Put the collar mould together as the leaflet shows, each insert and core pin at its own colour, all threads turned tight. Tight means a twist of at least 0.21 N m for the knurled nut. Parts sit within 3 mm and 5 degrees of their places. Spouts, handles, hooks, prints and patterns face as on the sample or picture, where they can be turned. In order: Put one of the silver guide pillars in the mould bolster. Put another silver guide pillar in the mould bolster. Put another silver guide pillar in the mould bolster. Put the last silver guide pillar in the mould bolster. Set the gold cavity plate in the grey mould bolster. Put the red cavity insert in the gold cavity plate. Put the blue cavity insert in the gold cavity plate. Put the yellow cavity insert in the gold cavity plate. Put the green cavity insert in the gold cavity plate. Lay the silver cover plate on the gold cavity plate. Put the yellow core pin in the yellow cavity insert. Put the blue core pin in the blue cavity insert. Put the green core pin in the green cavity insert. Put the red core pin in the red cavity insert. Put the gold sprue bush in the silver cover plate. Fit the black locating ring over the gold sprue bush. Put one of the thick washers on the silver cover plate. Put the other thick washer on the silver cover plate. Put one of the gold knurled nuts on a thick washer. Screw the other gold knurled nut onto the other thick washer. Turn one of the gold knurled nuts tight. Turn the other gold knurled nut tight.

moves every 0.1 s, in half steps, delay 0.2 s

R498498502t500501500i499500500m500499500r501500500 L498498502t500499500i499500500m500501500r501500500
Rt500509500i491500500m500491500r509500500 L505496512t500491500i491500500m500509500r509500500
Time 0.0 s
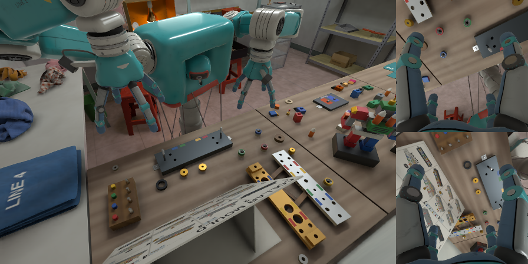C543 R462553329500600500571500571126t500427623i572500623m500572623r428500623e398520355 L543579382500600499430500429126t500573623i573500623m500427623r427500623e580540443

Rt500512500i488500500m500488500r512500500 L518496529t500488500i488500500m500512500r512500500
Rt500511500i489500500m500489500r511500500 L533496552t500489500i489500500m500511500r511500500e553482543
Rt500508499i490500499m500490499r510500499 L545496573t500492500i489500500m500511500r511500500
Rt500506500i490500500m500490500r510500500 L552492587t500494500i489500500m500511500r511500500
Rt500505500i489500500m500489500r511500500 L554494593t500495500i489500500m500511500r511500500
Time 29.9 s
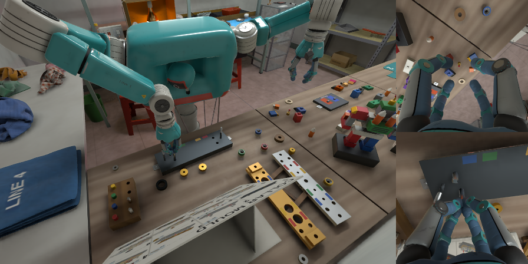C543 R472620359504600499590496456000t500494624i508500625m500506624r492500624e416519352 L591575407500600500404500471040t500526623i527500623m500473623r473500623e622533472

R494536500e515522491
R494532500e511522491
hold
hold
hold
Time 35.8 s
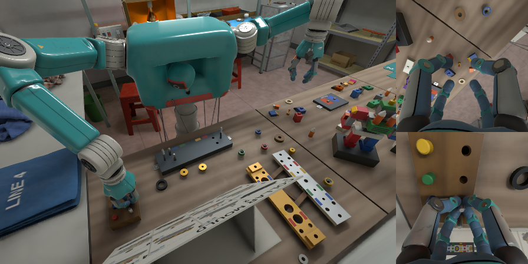C543 R441627317500600500595500468007t500489624i510500624m500509624r490500624e392532350 L591575407500600500404500471040t500526623i527500623m500473623r473500623e622533472

R500462502m500484490e501476508
R506452506498498500500e499472510
R515452515498496500500e499474510
R538466536500494500500e514480503
R562478556502490500500e534480498
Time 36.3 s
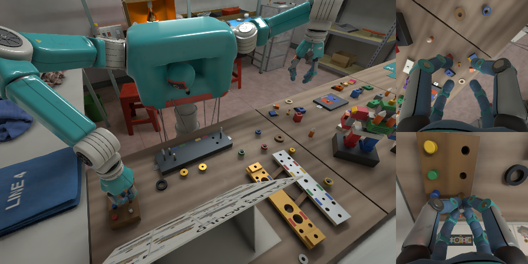C543 R441622317500600500595500469005t500490623i509500623m500508623r491500623e391528352 L591575407500600500404500471040t500526623i527500623m500473623r473500623e622533472

R576486567502488500500e550480495
R579492571500488500500
R579496573500490500500
R579496573500490500500
R581498573500488500500e576490497
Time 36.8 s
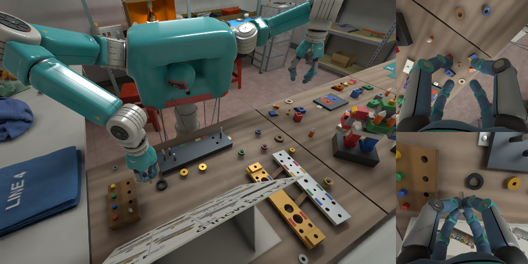C543 R456615329500600500597500477005t500490623i509500623m500508623r491500623e401523351 L591575407500600500404500471040t500526623i527500623m500473623r473500623e622533471

R581498571502488500500e580490501
R579496571502488500500
R579496571500488500500
R579498571500488500500
R581498571500488498500e585502519
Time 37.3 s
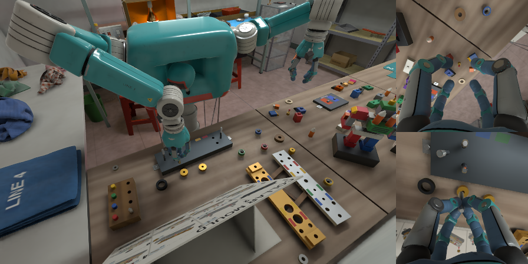C543 R481615351499600500599501488005t500490623i509500623m500508623r491500623e422520351 L591575407500600500404500471040t500526623i527500623m500473623r473500623e622533471

R581498571500488498500e586502525
R579500571500488500500e584512527
R574504567502490500500e578516529
R568510560502490500500
R547516541i483499490r516499491
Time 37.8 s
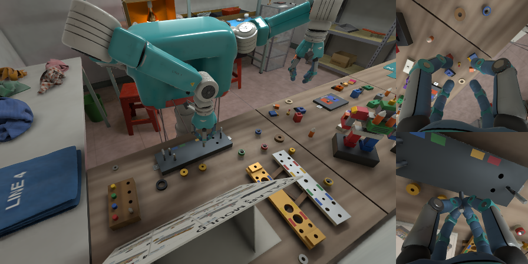C543 R503615371499600500600501500005t500490623i509500623m500508623r491500623e445522357 L591575407500600500404500471040t500526623i527500623m500473623r473500623e622533471

R524520523500498498500
R509514509500498498500
hold
Ri483499490r516499490
hold
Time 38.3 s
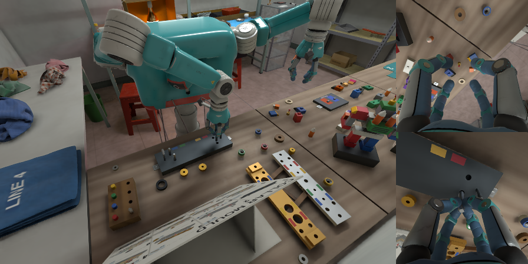C543 R514620380500600500600500505005t500490623i509500623m500508623r491500623e457527362 L591575407500600500404500471040t500526623i527500623m500473623r473500623e622533471

hold
R502502500500500498500i483499490r516499491
R504508498498500496500i483499490r516499491
R502510498498500496500i483499490r516499491
R500510500i483499490r516499490
Ri483499490r516499490
